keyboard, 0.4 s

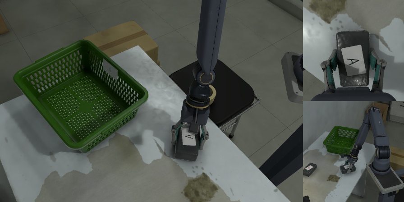R 139 684 361, -7 93 -37, -98 0 18, 68. Camera 705, 4 80 60, 100 -5 0

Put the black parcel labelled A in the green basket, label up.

> r1 w1 x25
